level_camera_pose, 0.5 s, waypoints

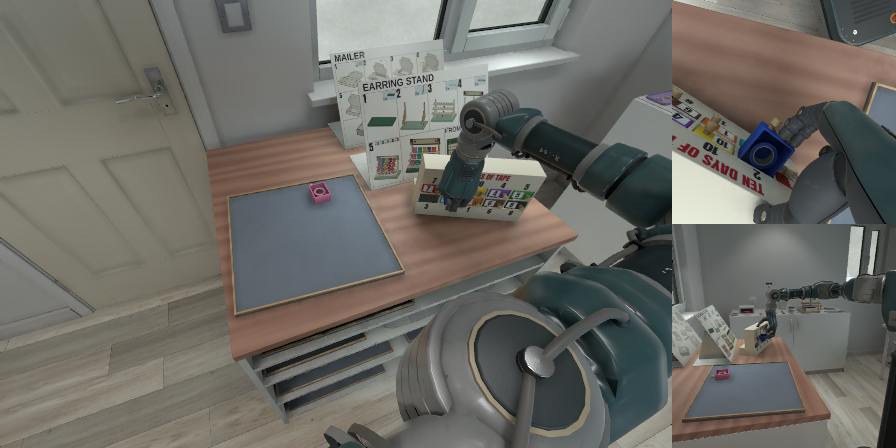R 285 464 550, 8 69 71, -9 72 -69, 70, tips 16 4 124, 23 89 125, 6 89 125, -10 40 66, -21 39 60. Base. Head -50 48. Camera 1421, 0 74 67, 100 0 0
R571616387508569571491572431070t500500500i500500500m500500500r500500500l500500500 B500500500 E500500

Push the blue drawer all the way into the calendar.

R572617389509564577492577437049t500527497i501495501m501495500
